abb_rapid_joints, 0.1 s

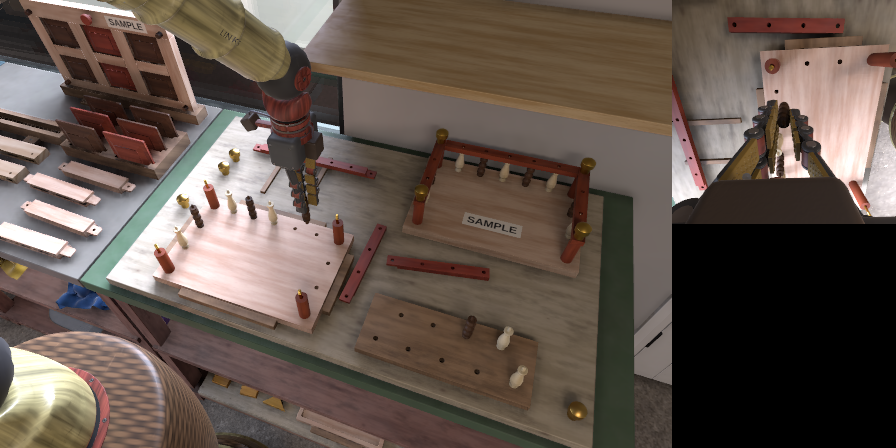R joints 31 13 31 96 -1 40 75, 491 -282 966, 0 -1 -100, -96 26 0, 14. Torso joints 252. Camera -93 -439 1623, 62 11 -77, 11 -99 -5
MoveAbsJ [31.3,13.1,30.7,95.8,-0.8,39.9,74.6], vmax, fine, tool0;
g_MoveTo 14.1;
Set_torso [251.8];

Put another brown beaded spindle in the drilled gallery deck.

MoveAbsJ [27.8,14.5,31.3,95.2,0.1,38.6,77.3], vmax, fine, tool0;
g_MoveTo 7.2;
